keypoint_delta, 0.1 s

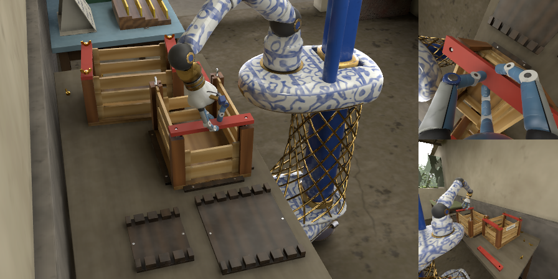R 19 943 1373, 38 92 11, -89 39 -24, 27, tips 0 -12 142, 25 8 146, -25 8 146. Base. Camera 1953, 0 59 80, 100 0 0

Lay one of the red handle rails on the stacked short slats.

R500505500487506496513495503t500500500i482495493m518496493
